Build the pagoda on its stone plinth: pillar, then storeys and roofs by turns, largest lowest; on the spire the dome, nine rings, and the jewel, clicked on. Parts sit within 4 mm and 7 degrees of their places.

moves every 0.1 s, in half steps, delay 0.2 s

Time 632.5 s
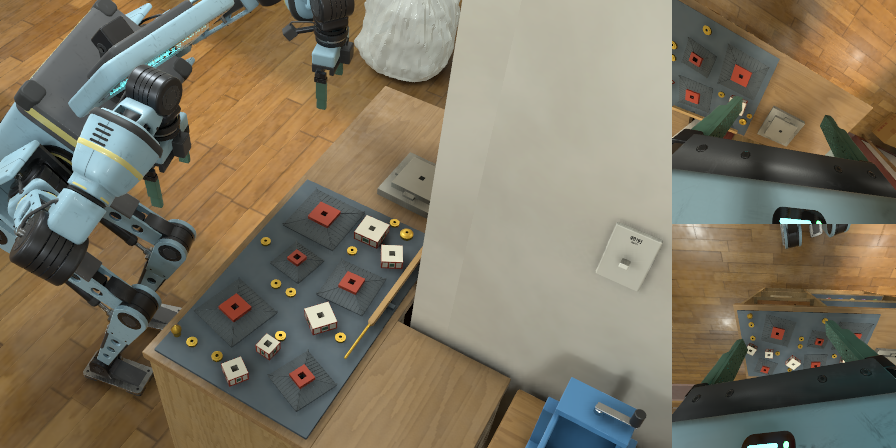C549 R434775509500600501530499596110e395757454 L509781586500600500529500596110e473753648

hold
R500494500 L500494500e507510499
R499480501e501486501 L499480501e519518494
R499464501e500470503 L499464501e519512491
R499454501e496456504 L499450501499500499500e506486489
R497448500499500499500e491450508 L499446499e495464488
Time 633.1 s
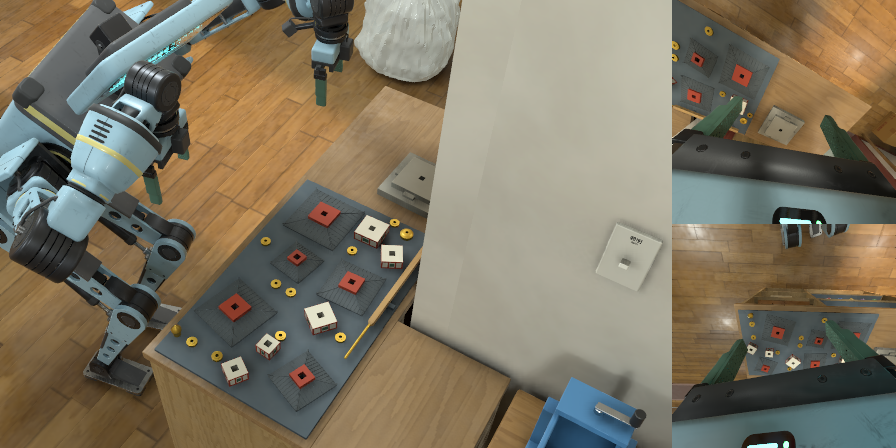C549 R434769509500600501530499596110e395753455 L509775587500600500529500596110e476755647

R499452499e493456507 L499454499e492458491
R500458500e496460504 L500460500e492460494
R503462500e496462504 L503462500e493460495
R503462500e496462504 L503462500e492460494
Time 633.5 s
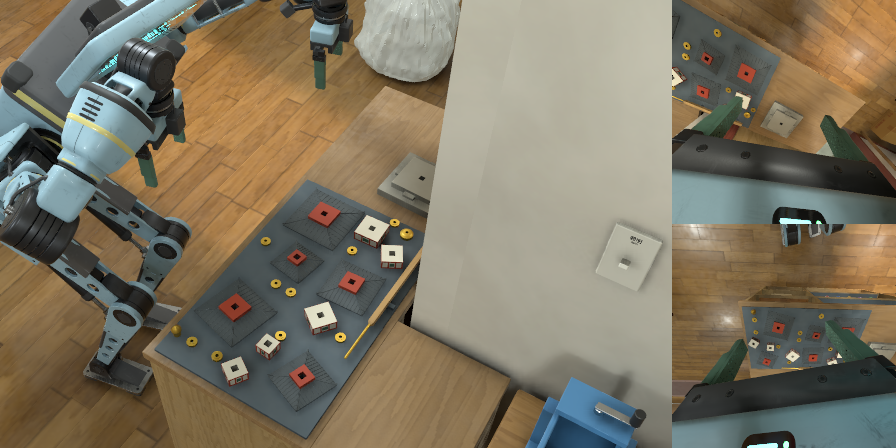C549 R433760509501600500530500595110e393743456 L508766586501600500529500596110e475747645

R501468499501500501500e497466503 L500468500e493464495
R501480499e499474499 L501480499501500501500e497472500
Re500486497 L501496499e500486500
hold
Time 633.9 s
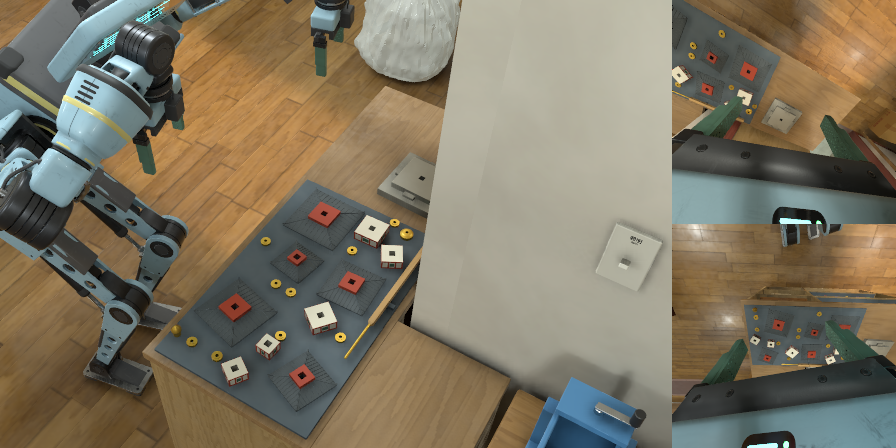C549 R434753509500600501530499596110e393736457 L509759587500600500529500596110e473739644

L501502501
hold
hold
hold
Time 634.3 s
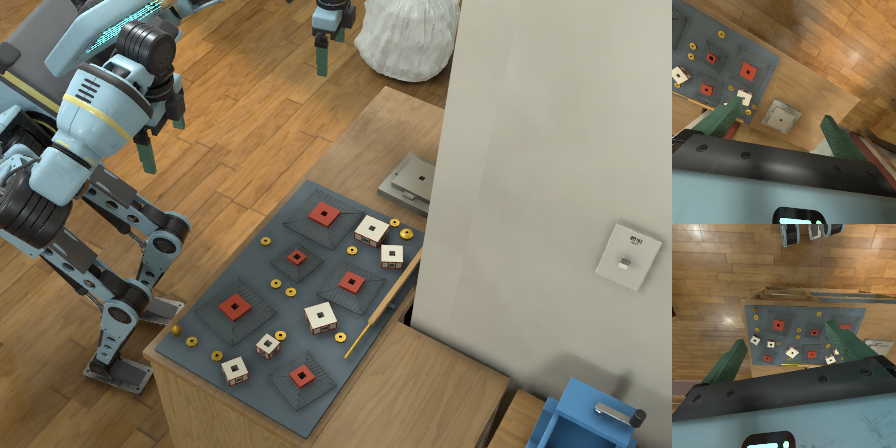C549 R434753509500600501530499595110e393735456 L509759587500600500529500596110e473739645

B501503500
B503508500
L501500501 B505513500
B506517500
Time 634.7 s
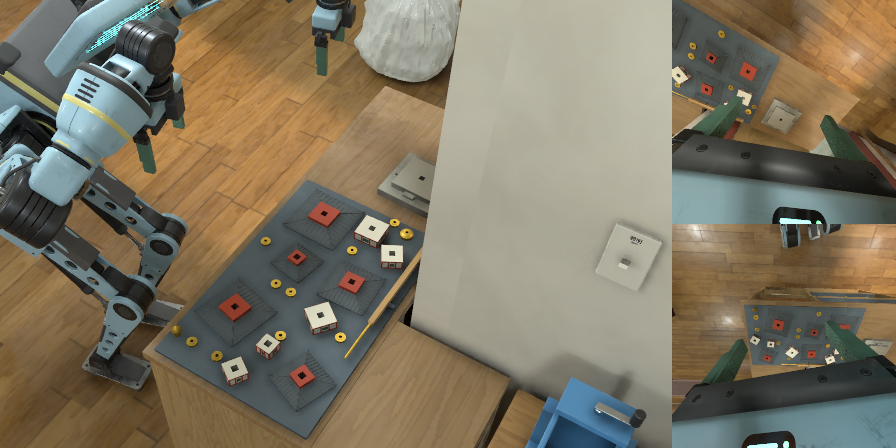C549 R434753509501600501530499595110e393735458 L510759587500600501529499596110e474739646

B507521500
B508525500
B510528500
B511531500
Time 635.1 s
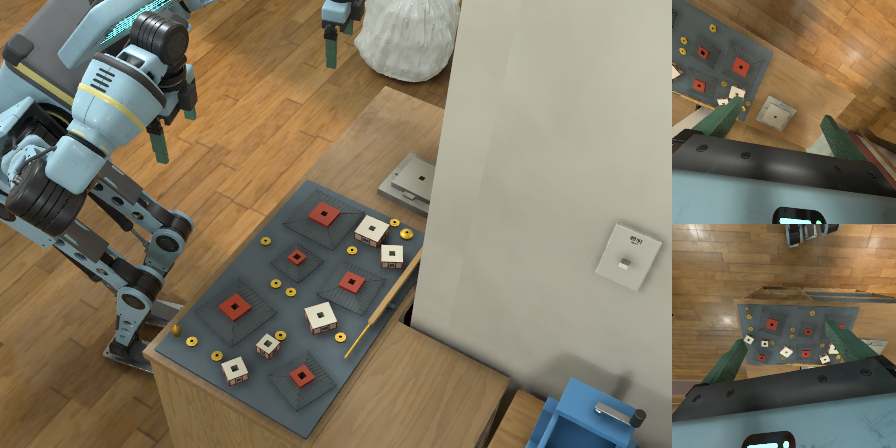C549 R440753517501600501530499595110e399735465 L515759595500600501529499596110e480739653

B512534500
B512535500
B512537500
B512537500
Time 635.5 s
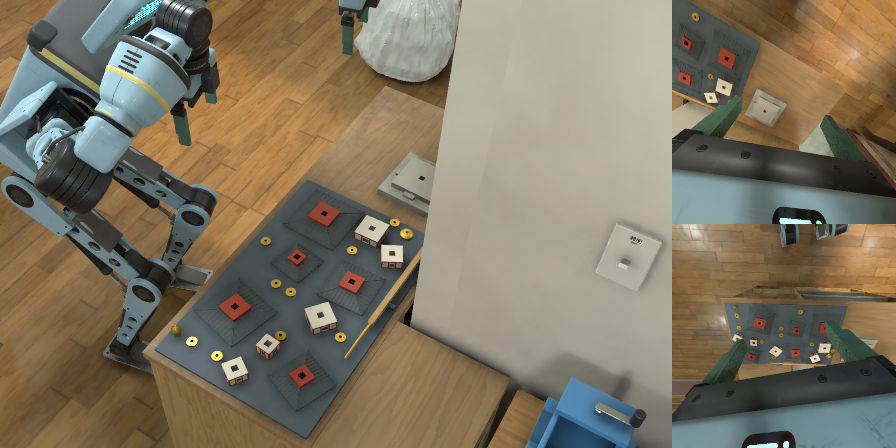C549 R449753530501600501530499595110e408735477 L525759607500600500529500596110e489739666

B513537500
B513537501
B513536501
B512534500
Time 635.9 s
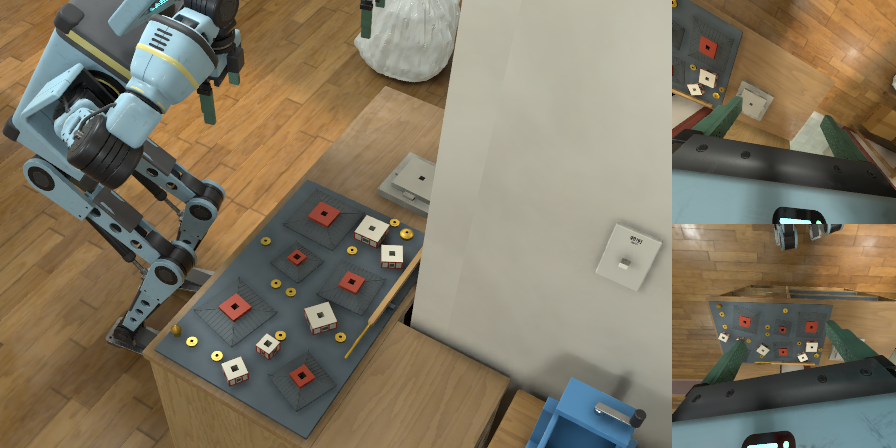C549 R460753544501600501530499596110e418735492 L535759622500600500529500596110e499739680

B511532500
B510529500
B509526500
B508523500
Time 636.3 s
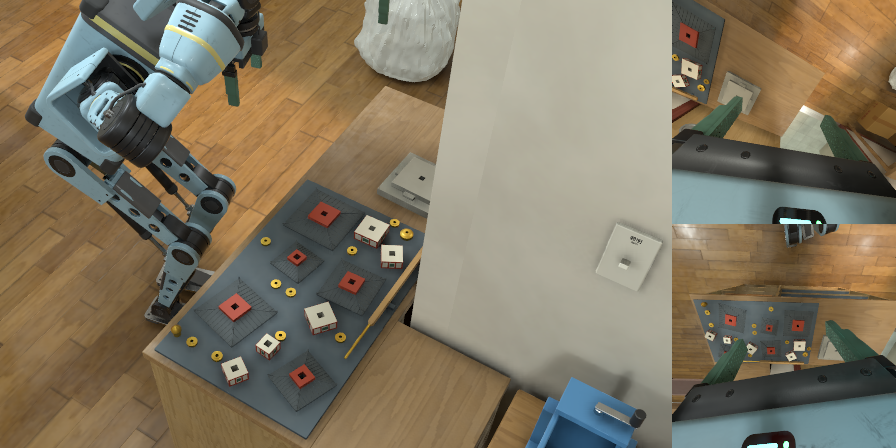C549 R469753556500600501529499596110e427735504 L544759634500600500529500596110e508739692

B506519500
B505514500
B504510500
B502506500
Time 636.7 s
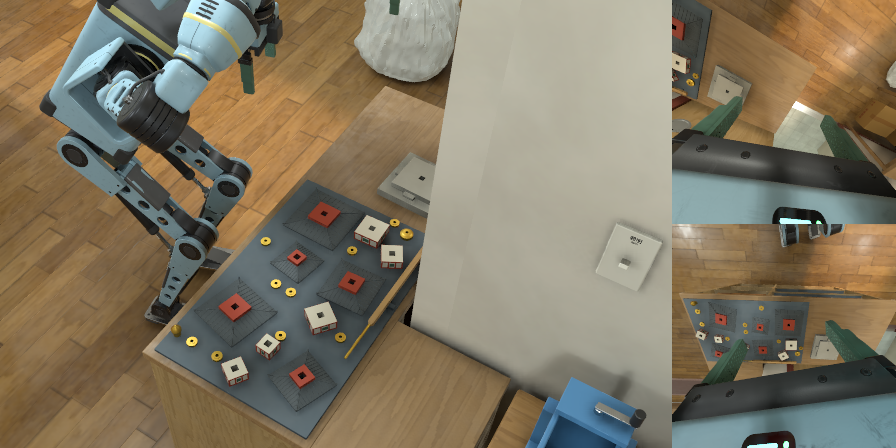C549 R474753564500600500530499596110e433735511 L549759642500600500529500596110e513739699

hold
hold
hold
hold
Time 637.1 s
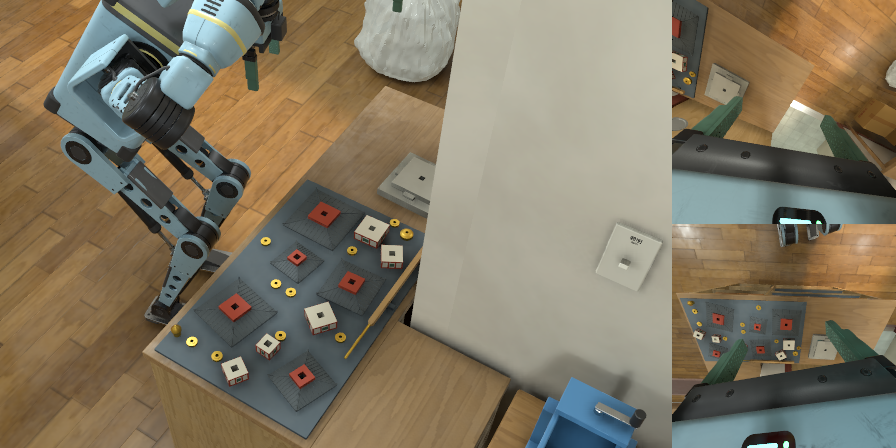C549 R475753565500600501530499596110e434735512 L550759643500600500529500596110e514739701

hold
hold
hold
R506506495501510499500
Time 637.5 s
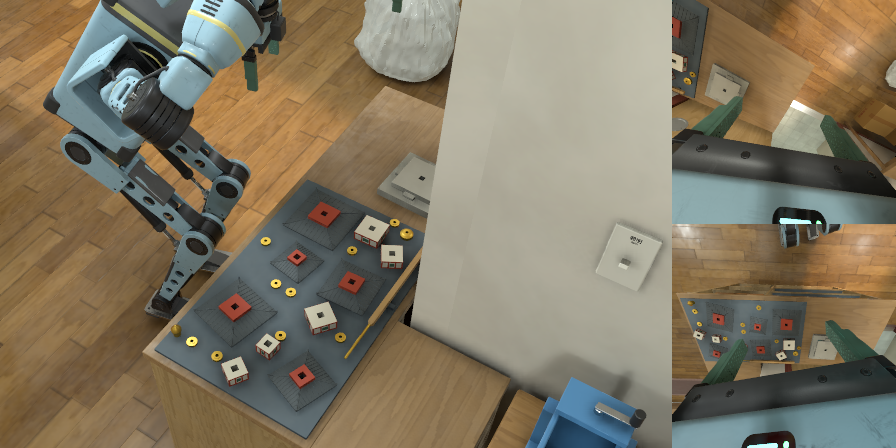C549 R475753565500600501530499596110e434735512 L550759642500600500529500596110e514739701

R513514491503526500493
R524526481504546499500
R534536472507566496490e484514485
R541542468509580495500e480516483
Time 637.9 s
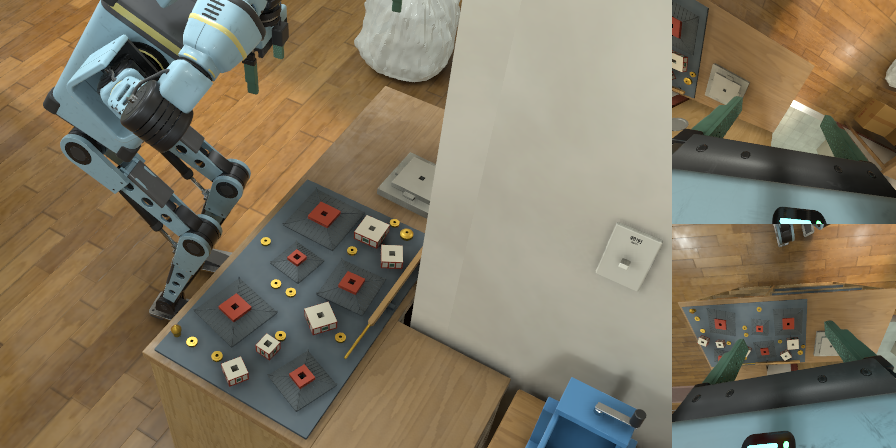C549 R478756563501600502547497588103e433737511 L550759643500600500529500596110e514739701

R543544467510586496494e482518483
R543544467510588496500
R543544467510588496494e497530484
R546546467511588498500e502534485
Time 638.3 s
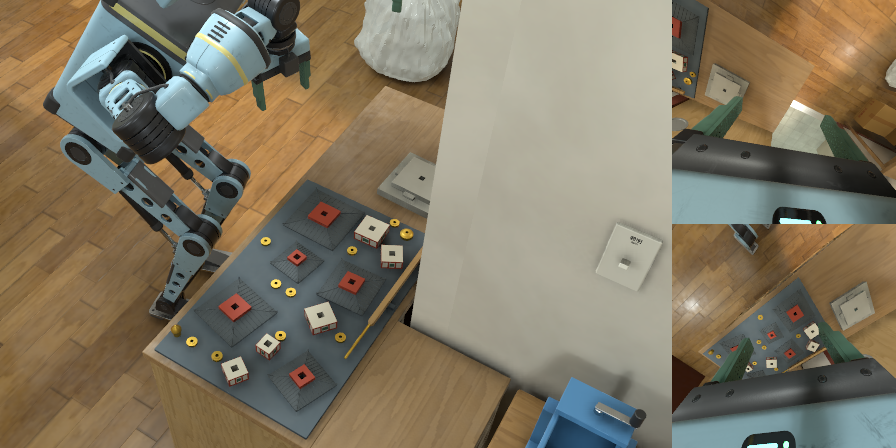C549 R487765556507599508590491543092e429741507 L550759642500600500529500596110e514739701

R546548464513588499494e501526489
R547550463514588501500e496520490
R549552462518588502494e498520491
R550552463518586502500
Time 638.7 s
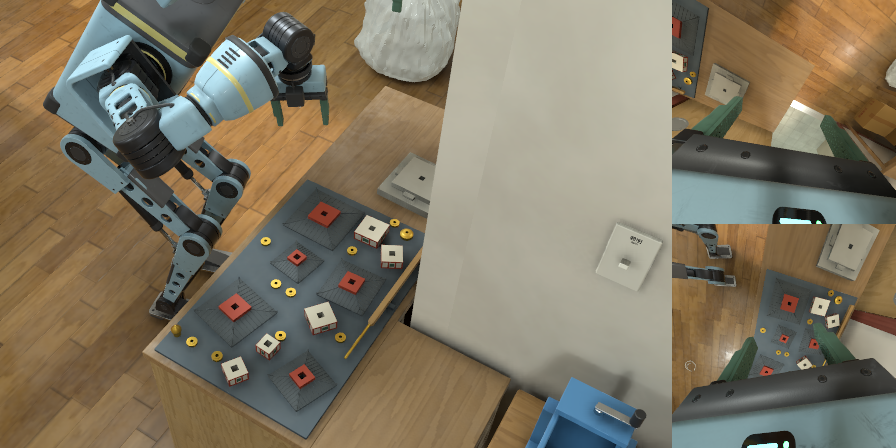C549 R498777547513598511594491468074e429747504 L550759642500600500529500596110e514739701

R549550464518586502494
R546546464518586502500
R546546464518586502494
R546548464522586504500e506514497
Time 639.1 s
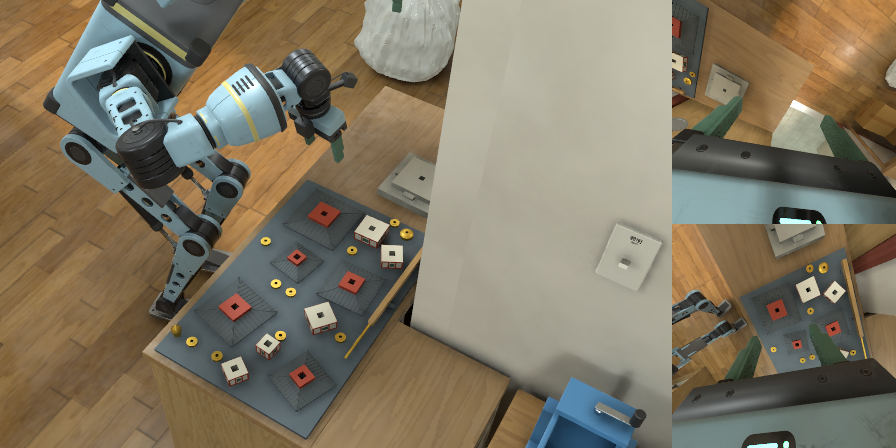C549 R509788539519597515556502417062e430752503 L550759643500600500529500596110e514739701

R544548466525586507494e507512499
R544548466526586509500e511512501
R546548467526584509494
R547548466528584507500
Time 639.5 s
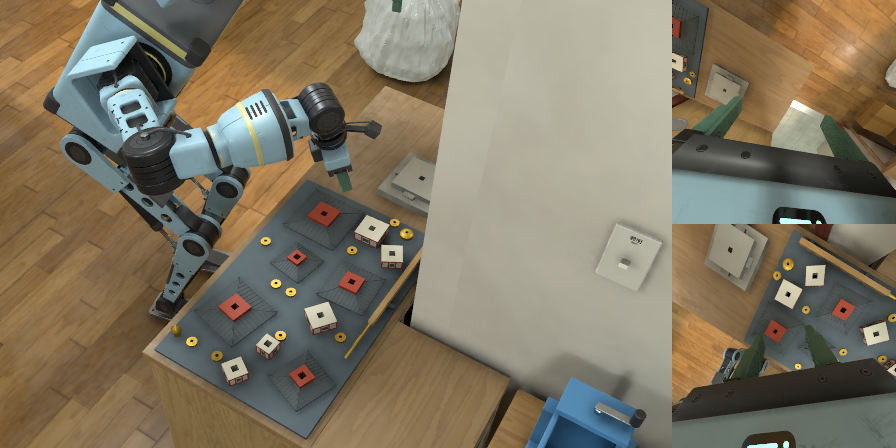C549 R518797532524595519502519402056e432755503 L550759642500600500529500596110e514739701

R547548466529584509494
R546548464528582510500
R544546466528582510494
R546546467532582512500e526518509
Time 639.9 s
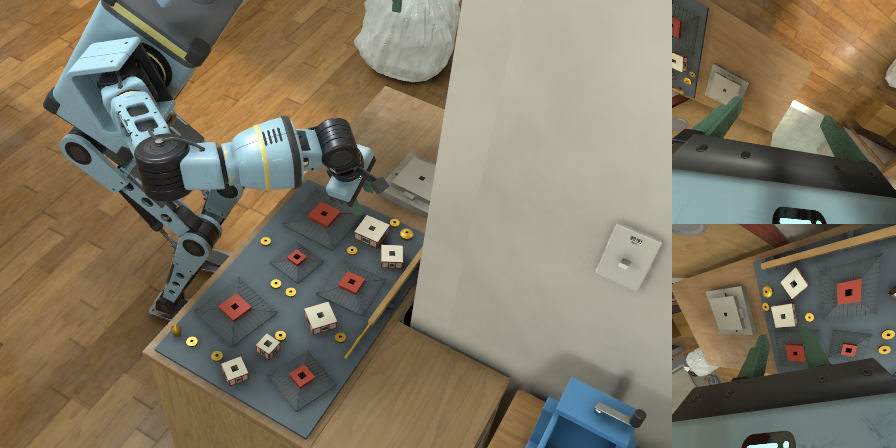C549 R529809524531592523437538432038e436760503 L550759642500600500529500596110e514739701

R546548467536580513494e533514513
R546548467537580515500e536524513
R546546467537580515494e537528515
R544546468536578516500
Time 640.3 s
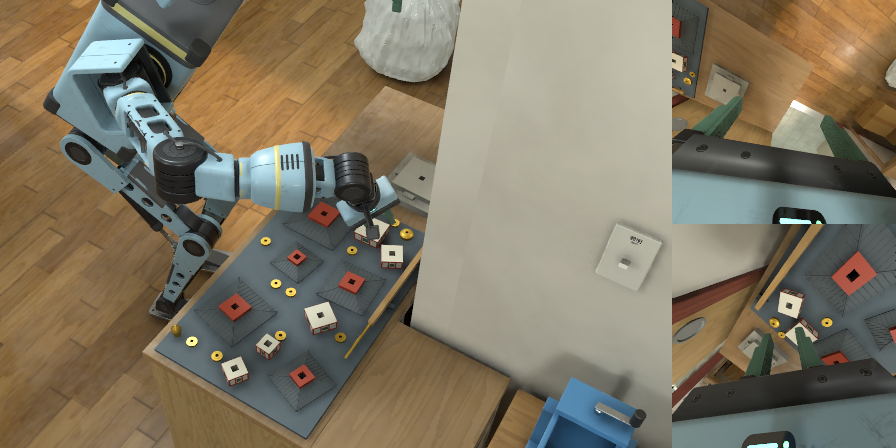C549 R538818517535590527410540484032e443764506 L550759643500600500529500596110e514739700

R540548470535576515497
R532546476529562512500
R524544481521544508500
R515538489510524505500
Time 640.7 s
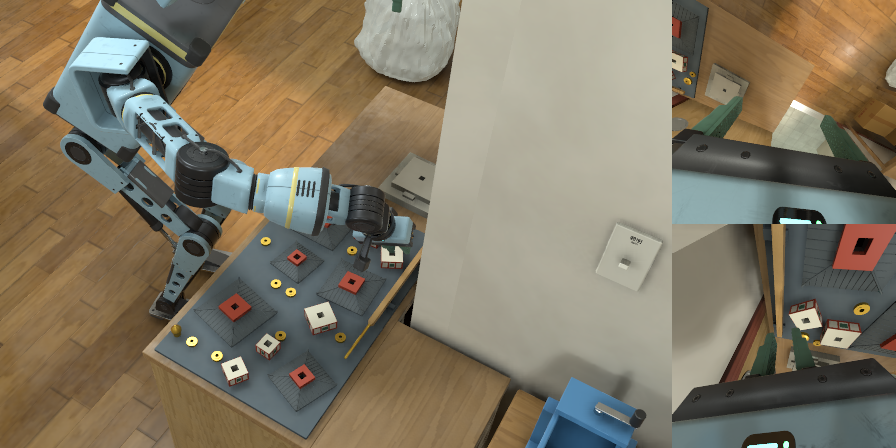C549 R548829510541586530415525547023e451771510 L550759642500600500529500596110e514739701

R507530493
R503518497
R501508499
R500504500
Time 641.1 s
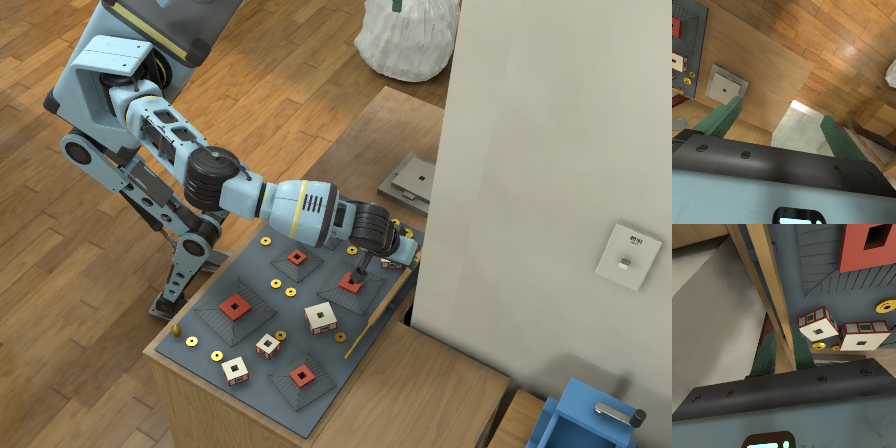C549 R549835509542586529418522553023e453775512 L550759642500600500529500596110e514739701

hold
hold
hold
R500514497501500499500
R500528494500500497500
